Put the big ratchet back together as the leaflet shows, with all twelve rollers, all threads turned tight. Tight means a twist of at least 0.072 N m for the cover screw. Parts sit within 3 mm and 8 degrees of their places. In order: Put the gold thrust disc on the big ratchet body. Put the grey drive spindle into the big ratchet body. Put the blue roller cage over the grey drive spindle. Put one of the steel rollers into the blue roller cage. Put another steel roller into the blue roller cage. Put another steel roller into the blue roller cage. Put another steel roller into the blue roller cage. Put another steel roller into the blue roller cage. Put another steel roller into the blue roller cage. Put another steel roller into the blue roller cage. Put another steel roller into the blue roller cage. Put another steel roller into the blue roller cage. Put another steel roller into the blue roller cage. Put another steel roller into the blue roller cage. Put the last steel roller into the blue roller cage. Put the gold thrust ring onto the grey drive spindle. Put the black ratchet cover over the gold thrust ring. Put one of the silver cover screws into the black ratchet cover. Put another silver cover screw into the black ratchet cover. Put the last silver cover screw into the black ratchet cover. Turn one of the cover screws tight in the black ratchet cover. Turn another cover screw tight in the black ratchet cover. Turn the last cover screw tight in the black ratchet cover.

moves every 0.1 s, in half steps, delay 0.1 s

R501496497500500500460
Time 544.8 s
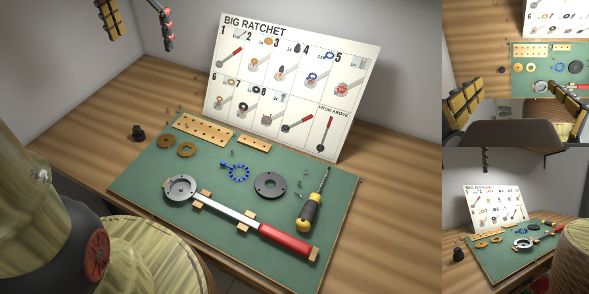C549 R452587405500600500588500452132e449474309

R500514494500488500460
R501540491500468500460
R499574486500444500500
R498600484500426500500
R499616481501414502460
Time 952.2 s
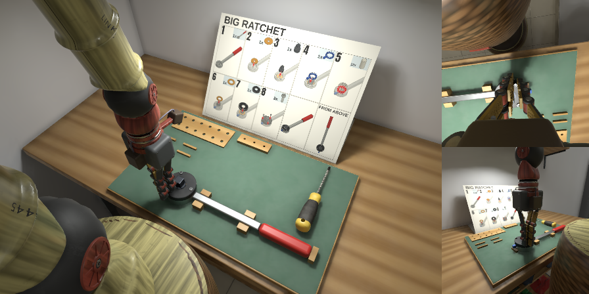C549 R458648349500600500425500566007e452483309

R497496503500622500500
R499496503500622500500
R500496504500622500500
R501496504500624500500
R501496502500598500510
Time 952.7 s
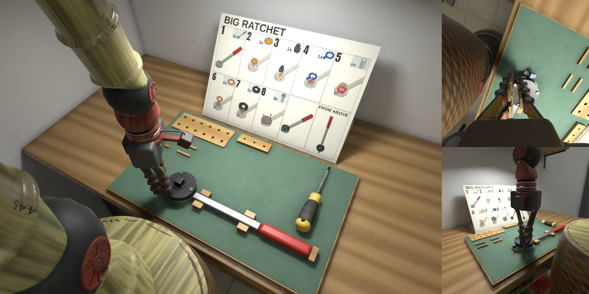C549 R457648351500600500521500598007e452483310

R502496499500552500507
R499496498500516500500
hold
hold
hold
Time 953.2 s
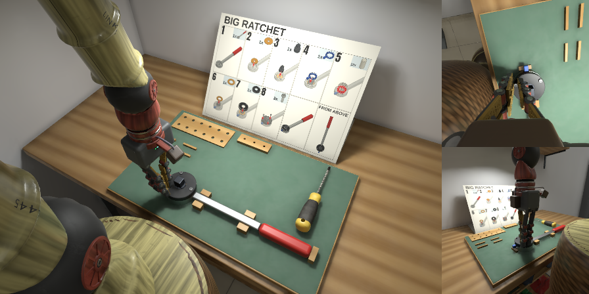C549 R458648351500600500562500579013e452483311

R501498497502474499500
R500498496500428500500
R499498492501392502500
R499498492501378502500
R501498491501378502500
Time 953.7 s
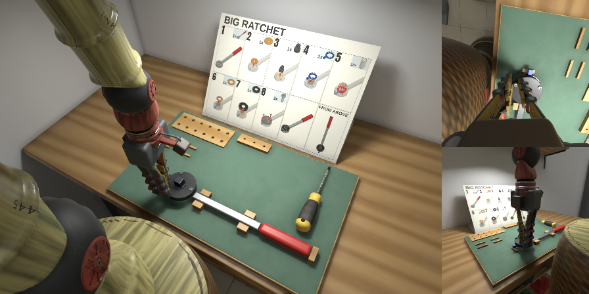C549 R457648351500600500525500597014e452483310

R503498490500376500500
R505498491500376500500
R505498491501378502500
R504496494501404502486
R502496495500448500500
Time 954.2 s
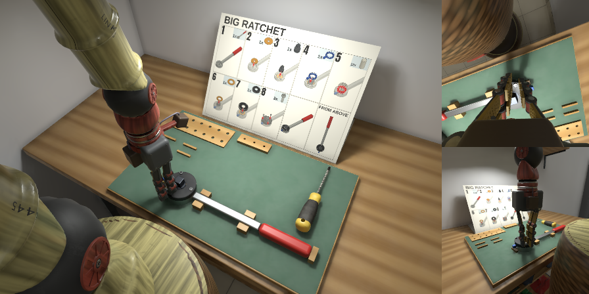C549 R458648349500600500427500569014e452483310

hold
hold
hold
hold
hold
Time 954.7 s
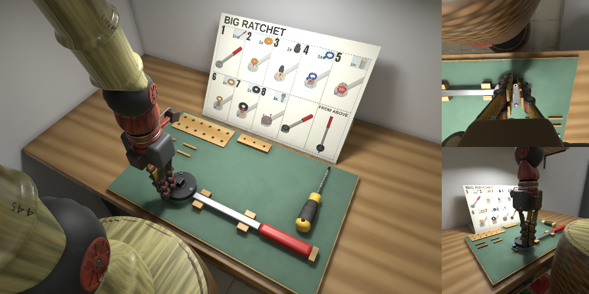C549 R458648349500600500414500550009e452483309

hold
hold
hold
R500498500500524500500
R498498501500570500500
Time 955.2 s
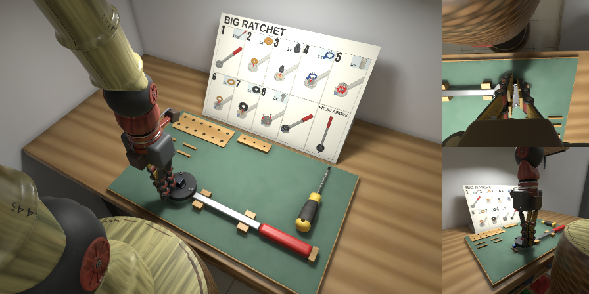C549 R458648349500600500414500550007e452483309

R497498503502606499500
R497498503502622499500
R500498504502622499500
R500496504500622500500
R501496504500622500500
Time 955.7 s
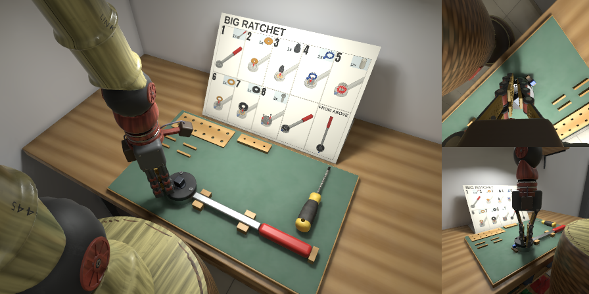C549 R457648350500600500479500598007e452483310

R503496503500624500500
R503496501499598498510
R502496499499552498507
hold
hold
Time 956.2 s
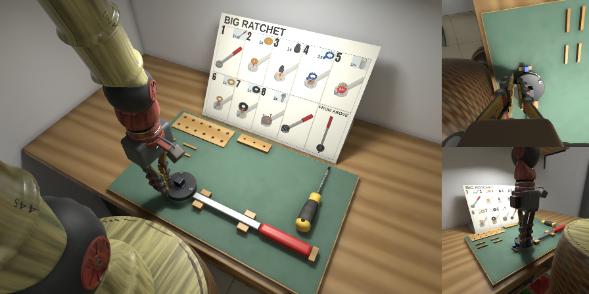C549 R458648352500600500560500580007e452483311

R501498497500500500500
R501498497
R500498496500474500500
R500498494501430502500
R499498492501394502500
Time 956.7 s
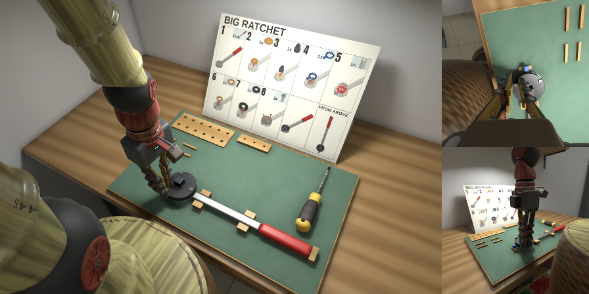C549 R458648351500600500557500582014e452483311

R501498491501380502500
R501496491500376500500
R503498490500376500500
R503498492501376502500
R505498491501378502500
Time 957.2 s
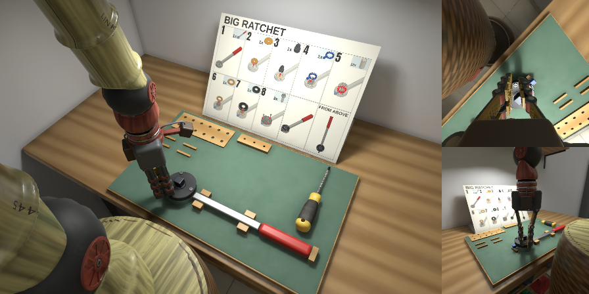C549 R457648350500600500462501592014e452483310

R504496494501404502486
R502496495500448500500
hold
hold
hold
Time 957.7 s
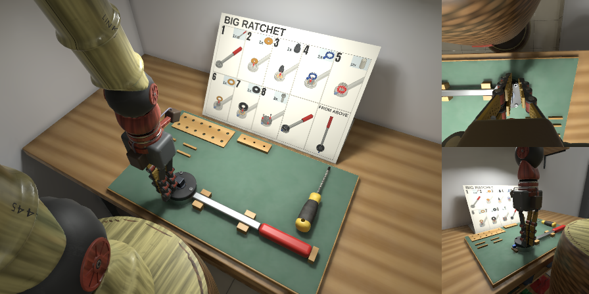C549 R458648349500600499414500550013e452483309

R501498497
hold
hold
hold
hold
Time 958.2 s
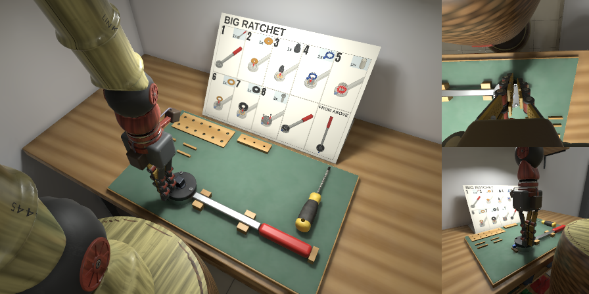C549 R458648349500600499414500550008e452483309

R499498498502524499500
R498498501502570499500
R496498501500606500500
R497498503500620500500
R500498504500622500500
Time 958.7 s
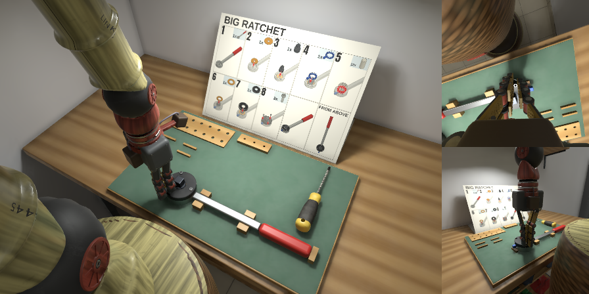C549 R458648349500600500441500580007e452483310

R500496504500624500500
R501496504500624500500
R503496503499622498500
R503496501499598498510
R502496499500552500507
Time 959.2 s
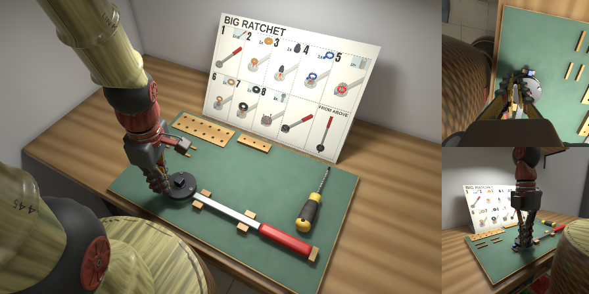C549 R457648351500600500541500591007e452483311

hold
hold
hold
hold
R501498497500474500500
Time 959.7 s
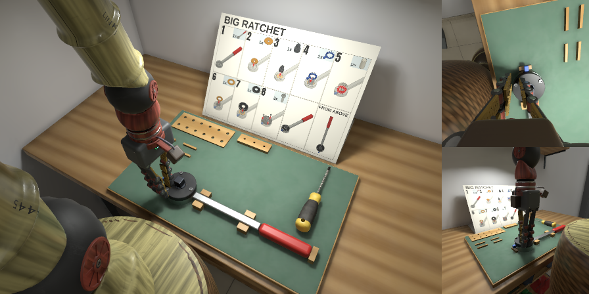C549 R458648351500600500561500579017e452483311

R500498494500430500500
R499498492500394500500
R498498490500380500500
R501498491501378502500
R503498490501376502500
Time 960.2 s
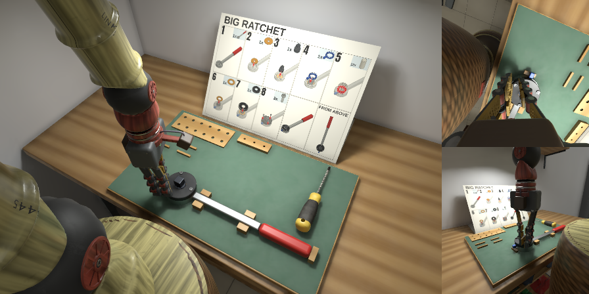C549 R457648350500600499504501600015e452483310

R505498491501376502500
R505498491502376499500
R504498494502404499500
R502498495500448500500
hold
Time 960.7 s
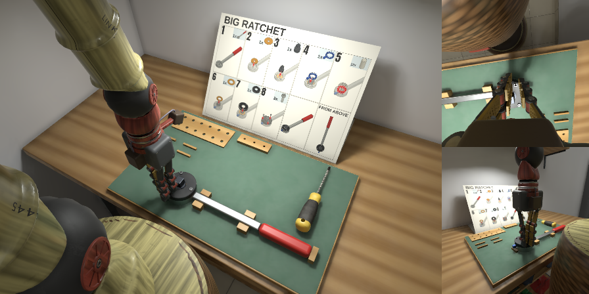C549 R458648349500600500417500556015e452483309

hold
hold
R499498498502500499493
R499498498500500500486
hold
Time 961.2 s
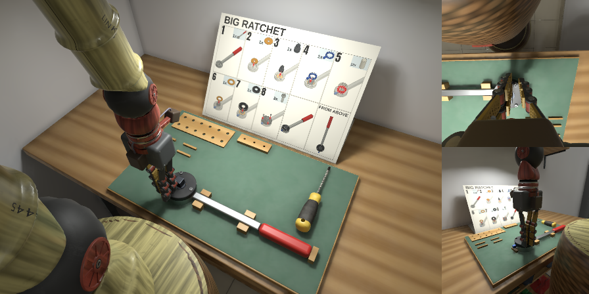C549 R458648349500600500413500550015e452483309

hold
R501496497
R501496497
hold
hold
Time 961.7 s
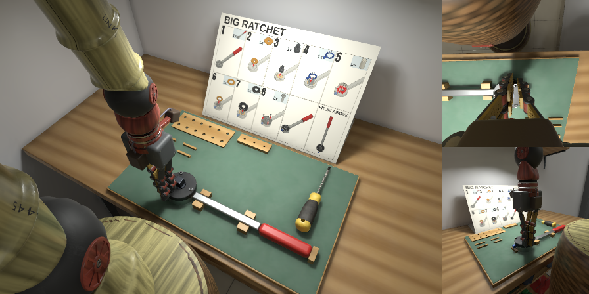C549 R458648349500600499413501550008e452483310

hold
hold
R499496498502526499500
R498496501502570499500
R496496501502606499500
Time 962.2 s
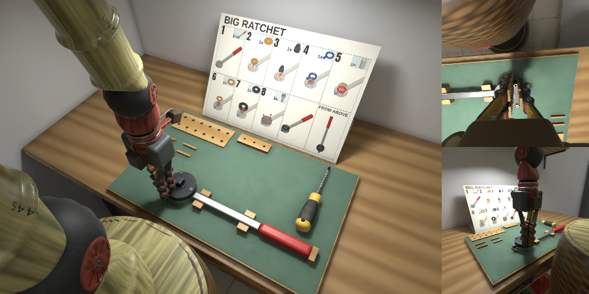C549 R458648349500600500420501560008e452483310

R497496503500620500500
R499496503500624500500
R500496504500624500500
R501494504502624499500
R501494504502622499500
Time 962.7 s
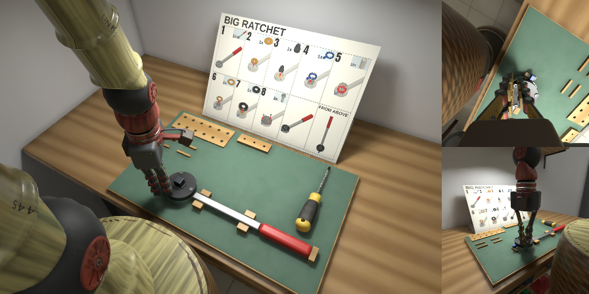C549 R457648351500600500511500599008e452483310

R503494501500598500510
R502494499500552500506
hold
hold
hold
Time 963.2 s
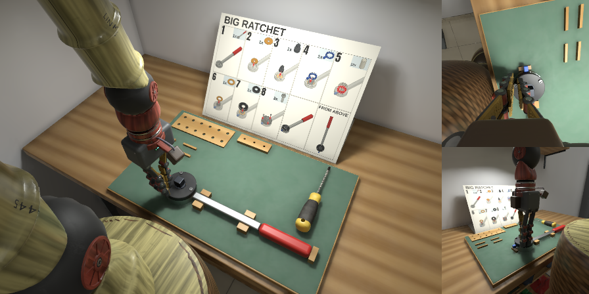C549 R458648351500600500561500579009e452483311

hold
R501496497500474500500
R500498496500430500500
R499498492500394500500
R499498492500380500500
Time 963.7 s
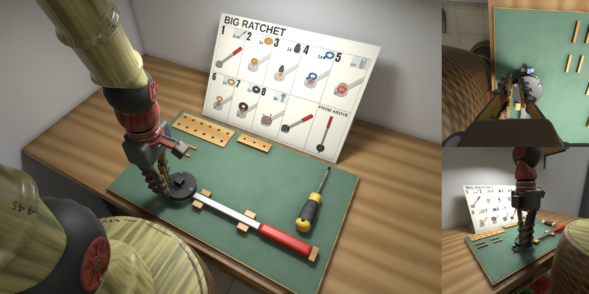C549 R457648351500600500535500594014e452483310

R501498491500376500500
R503498490500376500500
R505498491500378500500
R505498491501378502500
R504498494501402502486
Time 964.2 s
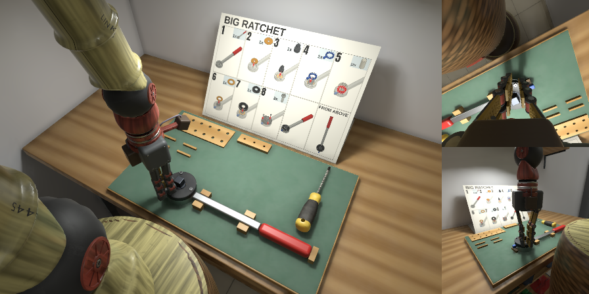C549 R458648350500600500435500576014e452483309

R502498495500448500500
R501498497500484500500
hold
hold
hold
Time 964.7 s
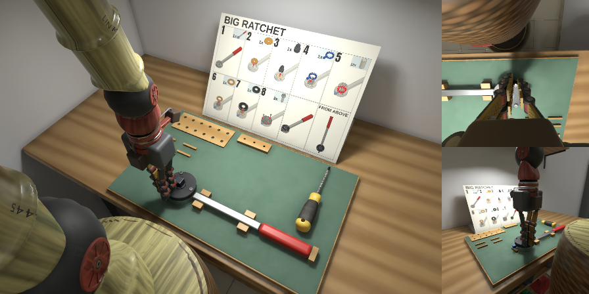C549 R458648349500600500413500550009e452483309

hold
hold
hold
hold
R499496498500526500500
